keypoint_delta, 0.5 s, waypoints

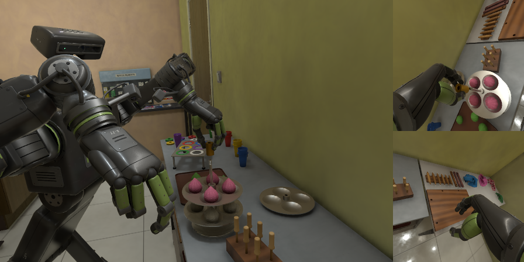R -91 207 320, 0 100 1, 84 0 -55, 43, tips 15 17 125, 24 76 125, 6 76 125, -10 40 66, -22 39 59. L 23 219 674, 5 99 13, -92 0 39, 15, tips 16 -31 125, 24 -62 125, 6 -60 126, -10 -43 56, -22 -42 51. Base. Camera 479, -2 25 97, 100 7 0

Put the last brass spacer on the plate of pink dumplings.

R500500500496500503504500498t500501500i500500500m500500500r500500500l500500499 L499516494514499495487499506t501490497i499505498m500505498r500500500l500500500 B500500500
